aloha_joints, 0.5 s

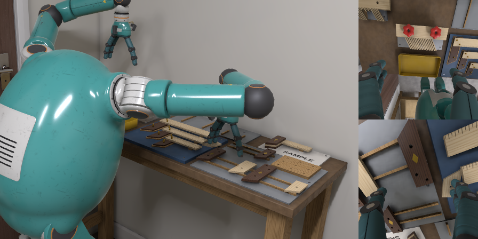R joints 77 89 -54 119 93 -90 -21, 420 -327 24, -4 -5 -100, 32 95 -6, 126, tips 0 -76 145, 12 74 146, -12 75 146. L joints 122 74 -66 106 -65 106 -25, 438 198 237, 0 0 -100, 0 -100 0, 126, tips 0 75 145, 12 -74 147, -12 -74 147. Torso joints 418. Base. Camera -854 -1062 640, 76 56 -34, 61 -79 5
[2.132, 1.291, -1.145, 1.857, -1.137, 1.847, -0.438, 1.00, 0.000, 0.075, 0.145, 0.012, -0.074, 0.147, -0.012, -0.074, 0.147, 1.352, 1.548, -0.940, 2.081, 1.620, -1.563, -0.360, 1.00, 0.000, -0.076, 0.145, 0.012, 0.074, 0.146, -0.012, 0.075, 0.146, 0.418, 0.000, 0.000, 0.000]

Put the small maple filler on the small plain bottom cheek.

[2.133, 1.290, -1.146, 1.855, -1.137, 1.847, -0.438, 1.00, 0.000, 0.075, 0.145, 0.012, -0.074, 0.147, -0.012, -0.074, 0.147, 1.402, 1.491, -0.980, 2.021, 1.619, -1.592, -0.082, 1.00, 0.000, -0.075, 0.146, 0.012, 0.074, 0.147, -0.012, 0.073, 0.146, 0.418, 0.000, 0.000, 0.000]
